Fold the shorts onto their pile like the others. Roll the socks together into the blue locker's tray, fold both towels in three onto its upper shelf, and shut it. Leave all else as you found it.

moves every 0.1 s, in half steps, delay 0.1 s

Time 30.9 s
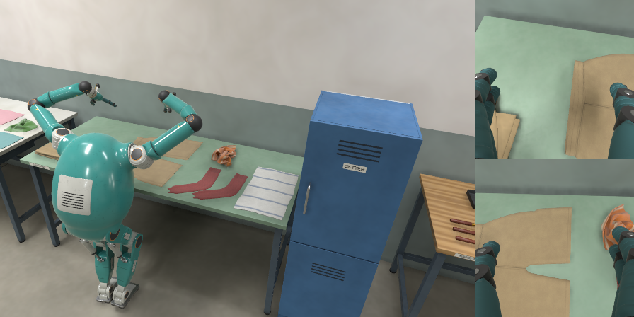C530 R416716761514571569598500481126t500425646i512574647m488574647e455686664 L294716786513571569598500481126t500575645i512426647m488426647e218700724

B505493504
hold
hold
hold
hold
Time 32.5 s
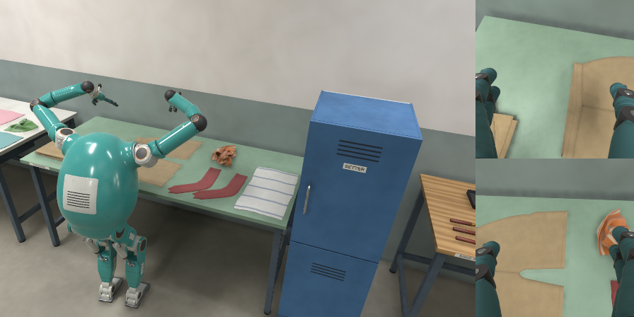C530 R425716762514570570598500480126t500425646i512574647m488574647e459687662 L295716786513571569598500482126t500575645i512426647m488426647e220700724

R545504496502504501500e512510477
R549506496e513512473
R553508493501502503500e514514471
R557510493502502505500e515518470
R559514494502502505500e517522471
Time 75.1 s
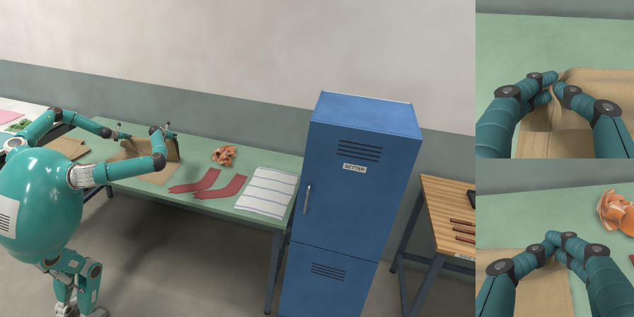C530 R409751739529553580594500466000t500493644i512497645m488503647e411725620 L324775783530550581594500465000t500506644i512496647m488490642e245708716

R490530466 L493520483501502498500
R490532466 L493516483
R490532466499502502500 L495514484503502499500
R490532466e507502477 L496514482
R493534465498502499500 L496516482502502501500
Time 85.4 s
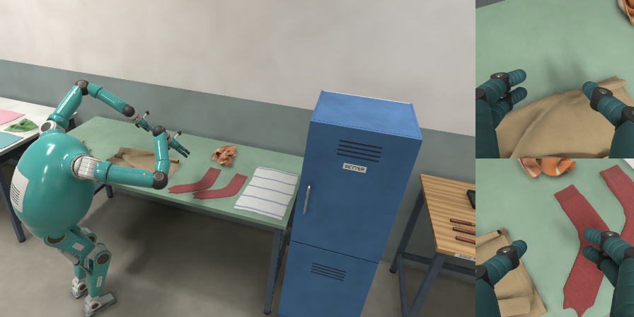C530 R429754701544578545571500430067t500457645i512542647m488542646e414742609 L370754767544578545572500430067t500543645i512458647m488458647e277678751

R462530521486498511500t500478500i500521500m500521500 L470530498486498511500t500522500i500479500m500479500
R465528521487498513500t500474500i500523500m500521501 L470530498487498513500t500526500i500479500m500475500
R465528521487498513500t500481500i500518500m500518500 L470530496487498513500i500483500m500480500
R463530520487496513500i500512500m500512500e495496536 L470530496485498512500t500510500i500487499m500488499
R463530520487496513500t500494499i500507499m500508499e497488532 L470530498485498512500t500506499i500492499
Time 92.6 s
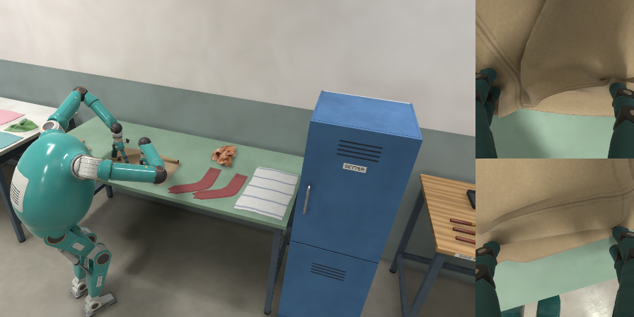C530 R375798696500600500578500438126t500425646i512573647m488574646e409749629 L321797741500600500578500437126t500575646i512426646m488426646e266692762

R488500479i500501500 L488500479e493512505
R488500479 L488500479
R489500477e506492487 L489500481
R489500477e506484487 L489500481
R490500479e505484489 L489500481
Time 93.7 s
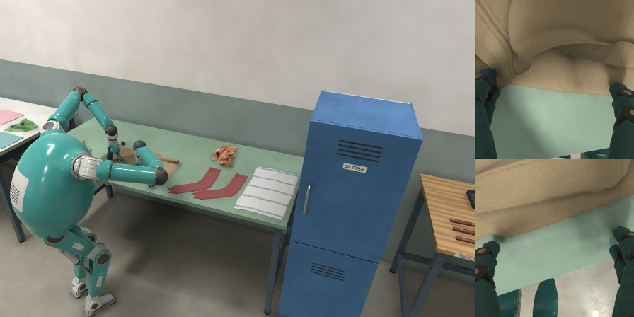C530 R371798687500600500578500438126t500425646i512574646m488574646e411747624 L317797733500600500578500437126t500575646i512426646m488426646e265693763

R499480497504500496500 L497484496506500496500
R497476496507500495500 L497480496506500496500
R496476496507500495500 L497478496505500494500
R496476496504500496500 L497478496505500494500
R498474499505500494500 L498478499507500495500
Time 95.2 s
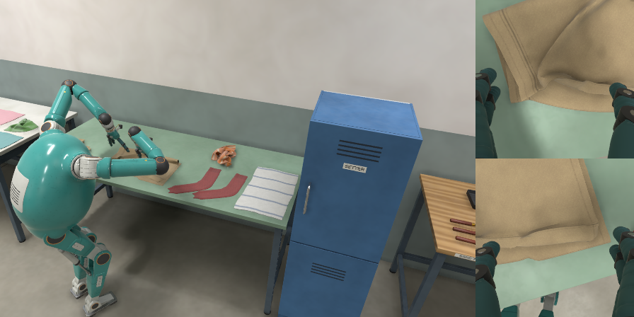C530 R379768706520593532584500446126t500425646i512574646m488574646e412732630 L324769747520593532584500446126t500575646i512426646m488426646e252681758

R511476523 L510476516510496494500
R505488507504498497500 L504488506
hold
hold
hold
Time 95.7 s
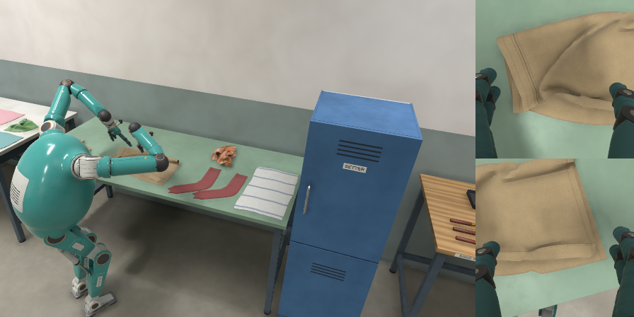C530 R380765709522591536585500447126t500425646i512574646m488574646e412731631 L325765749522591536585500448126t500575646i512426646m488426646e251681758

hold
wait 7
R492506503496496503500t500504500i500495500m500495500 L518506509496498503500t500496500i500505500m500504500
R484510505491494504500t500512500i500488500m500488500 L534510517491494504500t500488500i500512500m500512500
R482512509489492504500t500512500i500488500m500488500 L539512520489492504500i500512500m500512500
R482510509491492504500t500510500i500489500m500489500 L539512520489492504500t500490500i500511500m500511500
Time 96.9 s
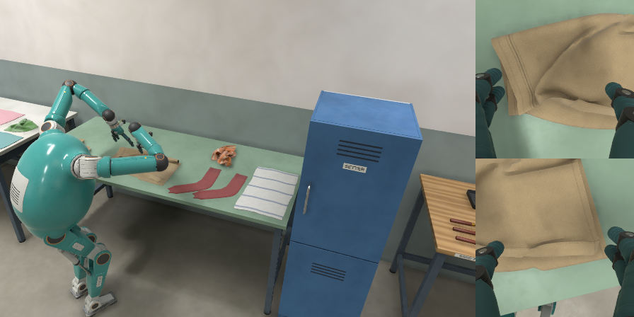C530 R377767710518593531587499451108t500437646i512562647m488562647e411731634 L332767752518593531587499451108t500564646i512438647m488438647e256682759

R481510506490492506500t500507500i500489500m500489500 L538510519491492504500t500493500i500511500m500511500
R481510506488490505500t500505500i500488500m500488500 L539510520491490504500t500494500i500511500m500511500
R481512506489490504500t500505500i500489500m500489500 L539510520489490504500t500495499i500511500m500511500
R481512506491492504500t500506500i500489500m500488500 L538512522489492504500t500494499i500511500m500511500
R481510506491492504500t500507500i500495500m500495500 L538512522489492504500t500493500i500510500m500510500e538510496
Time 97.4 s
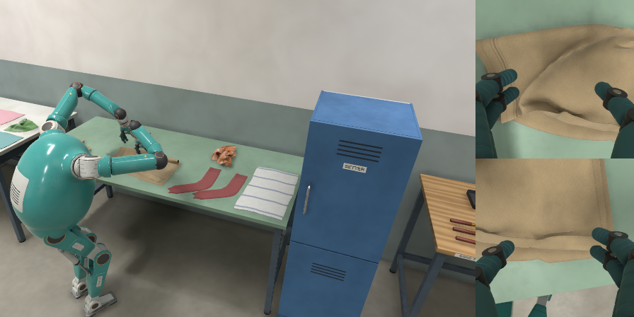C530 R372770711512596524591499458086t500445646i512548647m488547647e408732640 L341770757512596524591499459086t500555646i512452647m488452647e266685759

R483510507488492505500t500508500i500495500m500495500 L539510520491492504500t500492500i500505500m500505500e540512496
R483512507488492505500t500509500i500496500m500496500 L539510520491492504500t500491500i500504500m500503500e539518497
R483512507491492504500t500506500i500499500m500499500 L538512519489492504500t500498500i500501500m500501500
R481510506491490504500t500505500i500493500m500493500e491494518 L539512520489492504500t500495500i500508499m500508499
R481510506491492504500t500500499i500498500m500499500e491486518 L538512519491492504500t500499500i500501500m500501500
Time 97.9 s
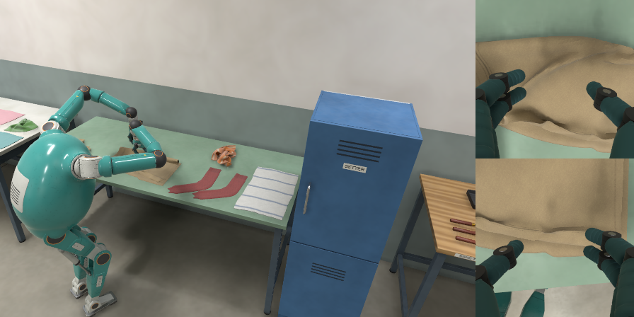C530 R367773713507599515594499466070t500455646i512542647m488542647e406733645 L352773762507599515594499466070t500547646i512459647m488459647e277691758

R482514509491496504500t500502500e492484516 L529514513492496503500t500496500
R483520512494498504500t500506499i500496499m500496499e491494518 L521520506495498502500t500497500
R484520510495498502500t500503500i500501500m500501500 L520520505495498502500
R482522509495498502500t500501500 L519522503495498502500
R484520510495498502500 L521518504495498502500
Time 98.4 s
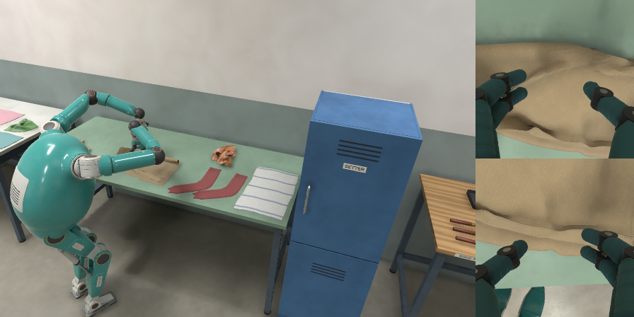C530 R362778715504600509595499469064t500459646i512540647m488540647e403732650 L359778764504600509595499469066t500542646i512460647m488459647e285697758

R484522510495498502500 L519522503495498502500
R484522510495498502500 L519520503495498502500
R484520510494498504500 L519522503495500502500
R484520510 L519520503495498502500
R482520509496500503500 L520522501495498502500
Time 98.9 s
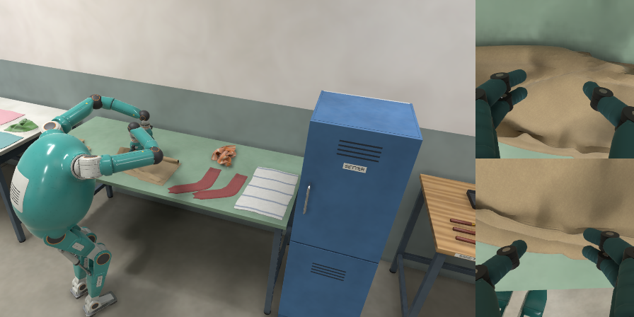C530 R357784718501600503596500470065t500458646i512541647m488541647e399735655 L364784765501600503596500471066t500542646i512460647m488459647e291703756

R482522509495498502500 L521520504495498502500
R484520510495498502500 L519520503495500502500
R492512507 L511512501
R496504503
R498500499500500500500 L500500500
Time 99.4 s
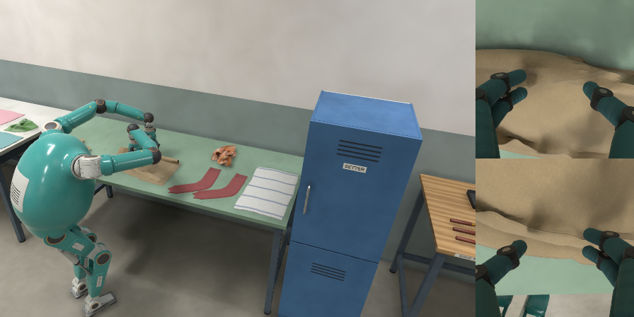C530 R354788719500600500596500471065t500458646i512541647m488541647e396737658 L367788765500600500596500471066t500542646i512460647m488459647e296708755

hold
hold
hold
R501510503 L499510497
R501522507 L496520494
R499528506 L496526491
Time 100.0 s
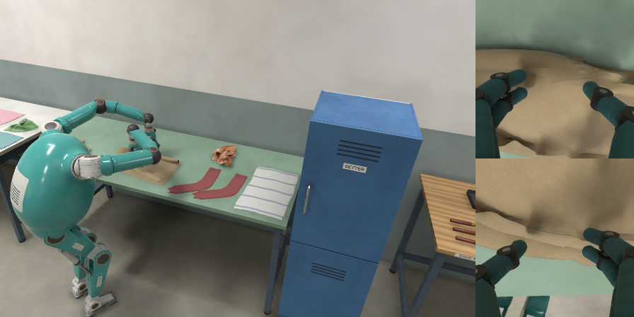C530 R354790720500600500596500471065t500458646i512541647m488541647e396738658 L367790765500600500596500471066t500542646i512460647m488459647e296709755

R499528506 L496524491
R499528506 L496524491
R499526506 L495524493
R500520504 L496520496
R499512502 L498514499
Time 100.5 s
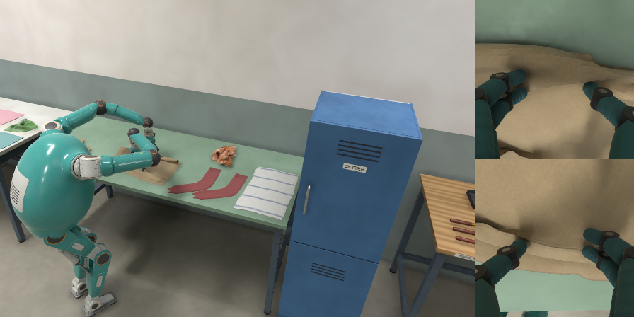C530 R354797721500600500596500471065t500458646i512541647m488541647e395741659 L366796763500600500596500471066t500542646i512460647m488459647e296711756

R500510500 L500510500
R500512500 L500510500
R500512500 L500510500
R500510500 L500512500
Lm500499500
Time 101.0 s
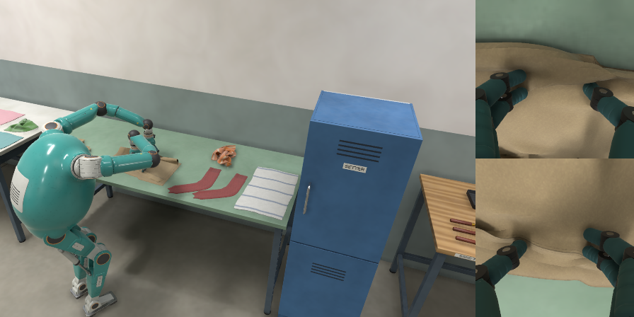C530 R354799721500600500596500471066t500458646i512541647m488541647e394743659 L366798763500600500596500471066t500542646i512459647m488460647e296713756

R502506501
Rt500499500 Lm500499500
hold
Rt500504500i500496500m500496500 Lt500496500i500504500m500504500
Rt500505500i500495500m500495500 Lt500495500i500505500m500505500
R500506500
Rt500505500i500495500m500495500 Lt500495500i500505500m500505501
Rt500505500i500495500m500495500 Lt500495500i500505500m500505501
Rt500505500i500495500m500495500 Lt500495500i500505500
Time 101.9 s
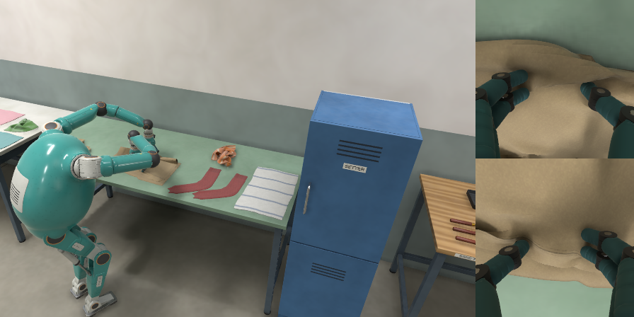C530 R354800722501600500596500471057t500463646i512537647m488537646e394743659 L366798763500600500596500471058t500538646i512463647m488463647e296713756

Rt500505500i500495500m500495500 Lt500495500i500505500m500505500
Rt500505500i500495500m500495500 Lt500495500i500505500m500505500
Rt500505500i500495500m500495500 Lt500495500i500505500m500505500
Rt500506500i500495500m500495500 Lt500494500i500505500m500505500
Rt500506500i500495500m500495500 Li500505500m500505500
Rt500506499i500495500m500495500 Lt500494500i500505500m500505500
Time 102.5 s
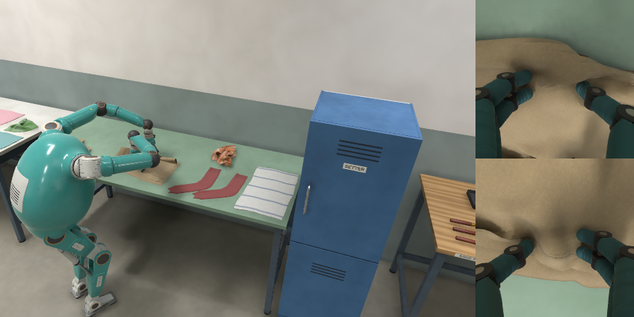C530 R354799722500600501596500471047t500468646i512532647m488532646e394743659 L366798763500600500596500471048t500532646i512467647m488467647e296713756

Rt500506499i500495500m500495500 Lt500494500i500505500m500505500
Rt500506500i500495500m500495500 Lt500494500i500505500m500505500
Ri500495500m500495500 Lt500494500i500505500m500505500
Rt500505500i500495500m500495500 Lt500494499i500505500m500505500
Rt500506500i500495500m500495500 Lt500494499i500505500m500505500
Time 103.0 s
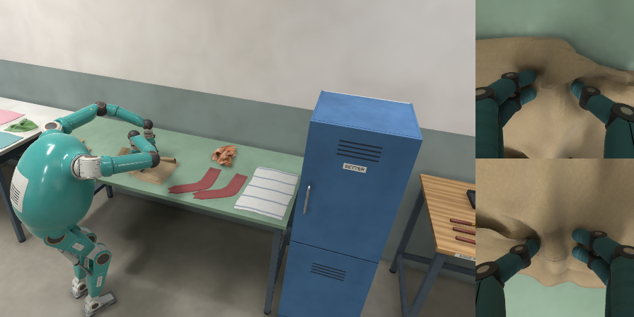C530 R354799722500600501596500471035t500474646i512527647m488527646e394743659 L366798762500600500596500471037t500526646i512472647m488472647e296713756

Rt500506500i500495500m500495500 Lt500494500i500506500m500505500
Rt500506500i500495500m500495500 Lt500495500m500505500
Rt500506500i500495500m500495500 Lt500495500i500506500m500505500
Rt500506499i500495500m500495500 Lt500494500i500506500m500505500
Rt500506499i500495500m500495500 Lt500494500i500506500
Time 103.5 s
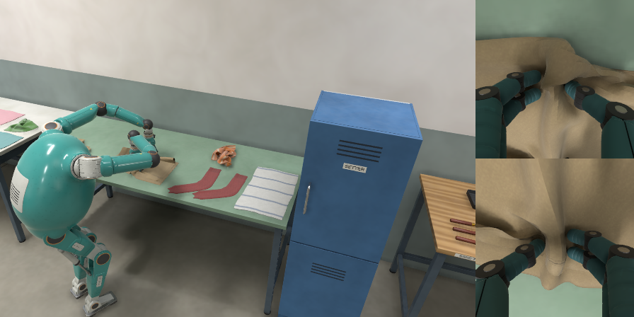C530 R354799722500600501596500471022t500482646i512521647m488521646e394743659 L366798763500600500596500471024t500519646i512478647m488478646e296713756

Rt500506500i500495500m500495500 Lt500494500i500506500m500504501
Rt500505500i500495500m500495500 Lt500494500i500506500m500504501
Rt500505500i500495500m500495500 Lt500494499i500506499m500505500
Rt500506500i500494500m500495500 Lt500493500i500507500m500506500
R502508501t500506499i500494500m500495500 Lt500493499i500506499
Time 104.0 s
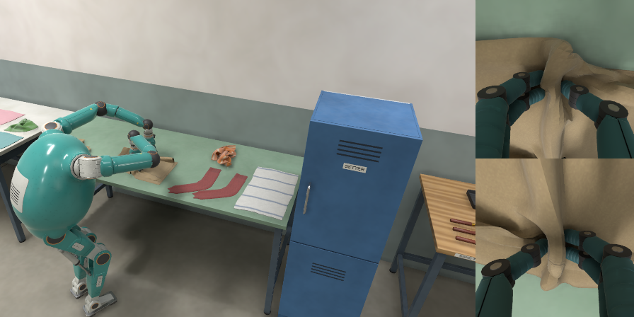C530 R354799722500600501596500471011t500487646i512515647m488516647e394743659 L366798762500600500596500471013t500513646i512484647m488482647e296713756

Rt500501499i500494500m500495500 Lt500499499i500506499m500506499
Ri500493499m500494500 Li500507499m500501499
Ri500493499m500494500
R500506500i500493499m500494499 Li500507500
R500500500i500499499m500494499 L500502500t500488495i500509496m500509497
R500492500t500502499i500499499m500494499 L500494500t500477489i500518492m500517494
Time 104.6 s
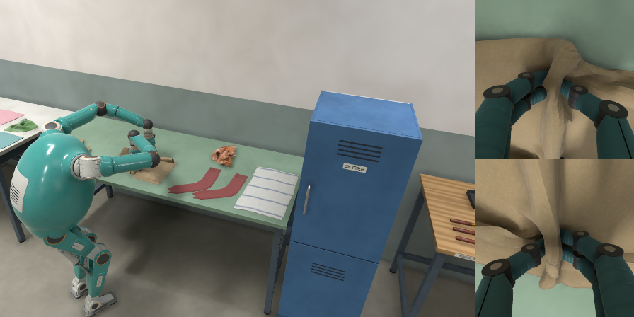C530 R354799722500600501596500471007t500486646i512510647m488510647e395742659 L366798763500600500596500471011t500513646i512488648m488483646e296712756

R500484500 L500486500t500470482i500524487m500523490
R500478500m500493499 L500480500
R498478499t500502499 L501480498m500521491
R498480499m500493499 L503480499
R500480500m500497499 L502480501
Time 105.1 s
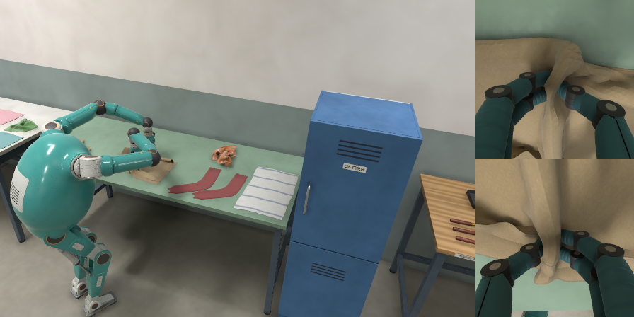C530 R354795722500600500596500471007t500485646i512510647m488507648e395740659 L366794762500600500596500471004t500509644i512489647m488487645e295710756

R500480500t500514494i500490496m500489495 L499480502
R500480500t500525488i500482492m500481490 L498482499
R500480500t500531482i500477488m500475486 L500482500
R498480499t500531482 L500480500
R498484499 L500482500
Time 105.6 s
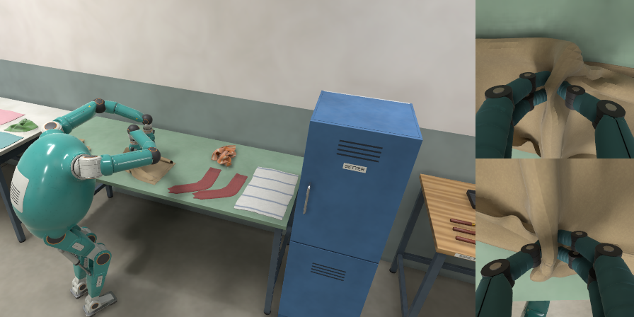C530 R354788721500600500596500471003t500487646i512507646m488506647e395737659 L366788763500600500596500471004t500509644i512489647m488487645e294707756

R500490500 L500490500e502490496
hold
hold
hold
hold
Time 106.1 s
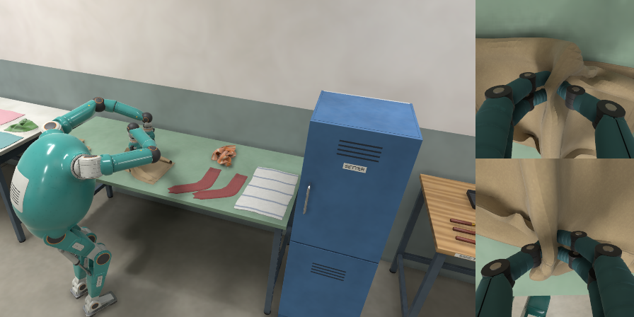C530 R354787722500600500596500471003t500487646i512507646m488506647e395736660 L366786763500600500596500471004t500509644i512489647m488487645e294706755

hold
R500484500 L500484500
R500470500 L500470500
R500462500 L500462500
R498464499 L498464499
R500464500e501470503 L500464500
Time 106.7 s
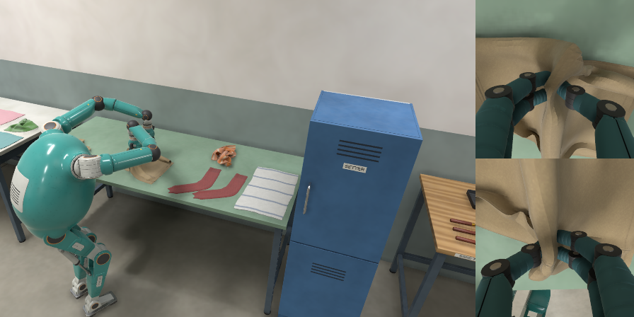C530 R354781722500600500596500471003t500487646i512507646m488506647e395732660 L366780763500600500596500471004t500509644i512489647m488487645e293702755

R500464500e502458501 L501464498
R500464500e502462501 L500464500
R498462499 L502464501
R500464500 L500466500
R500462500 L500462500
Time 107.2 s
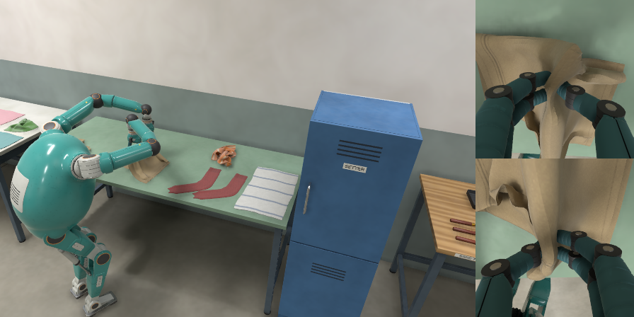C530 R354771721500600500596500471003t500487646i512507646m488506647e395723661 L366771763500600500596500471004t500509644i512489647m488487645e292698754

R500464500e498468499 L500462500
R500466500e500460496 L500466500
R500478500e499470497 L500480500
hold
hold
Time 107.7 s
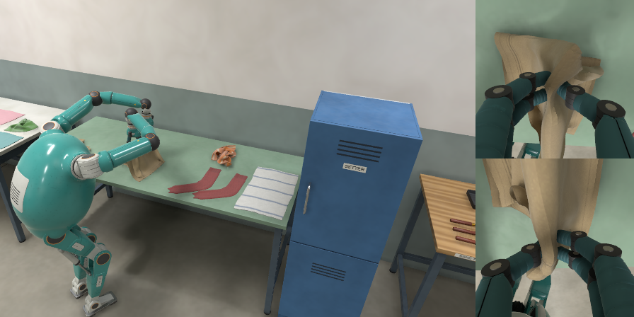C530 R354764722500600500596500471003t500487646i512507646m488506647e395716660 L366763763500600500596500471004t500509644i512489647m488487645e292695753

L501500498
hold
hold
hold
hold
R503476499500498500500 L502478501500496500500
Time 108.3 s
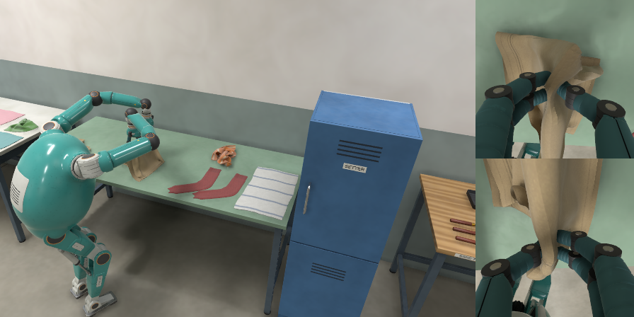C530 R354763722500600500596500471003t500487646i512507646m488506647e395716660 L366763763500600500596500471004t500509644i512489647m488487645e292695753

R507454499500494500500 L502454501500494500500
R508444497500494500500e497456492 L502444501500494500500
R509448496500494500500e499452488 L502448501500494500500
R510446498502494501500e498456490 L503448499500494500500
R510448498499494502500e496458489 L500450500500494500500
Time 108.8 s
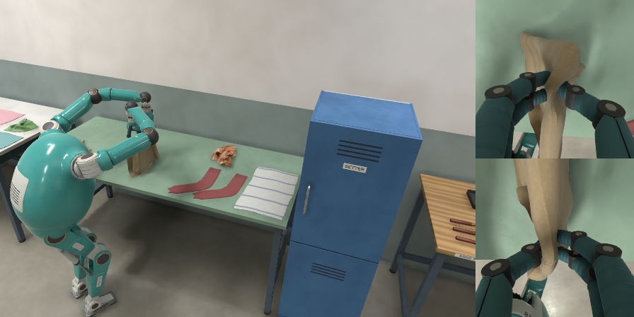C530 R356751721500600500597500476003t500487646i512507646m488506647e395707659 L366750763500600500597500476004t500509644i512489647m488487645e292691751

R510444498500494500500e493450487 L502444501500494500500
R510448498501494498500e491456491 L502448501500494500500
R519462498500488496500e494462490 L502462501500488496500
R528474498499480493500e495466488 L502476501499480493500e492492503
R533478501500478491500e496476489 L501480503500478491500e484484501
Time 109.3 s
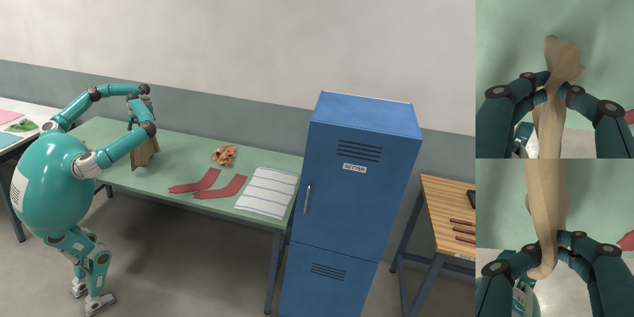C530 R362738721504600500599496489003t500487645i512507646m488506647e393695656 L367738763503600500599497489004t500509644i512489647m488488645e292686748

R534480499500476491500e499484493 L499478502500478491500
R534478499500476491500e497476487 L500476500500476491500
R534480499500478491500e496472485 L500482500500476491500
R534480499501478489500 L499482502498478490500
R531478500501476489500 L500476500499478488500
